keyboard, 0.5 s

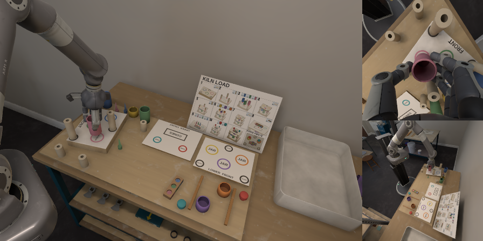R -338 731 763, -15 99 -7, -39 1 92, 48, tips 0 -34 176, 30 26 177, 0 38 179, -30 26 177. Base. Camera 1711, 5 67 74, 100 -8 0

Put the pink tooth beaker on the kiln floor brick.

> f17 x15 thumb 0 6 -2 index 0 -3 -1 middle 0 -4 -1 ring 0 -3 0
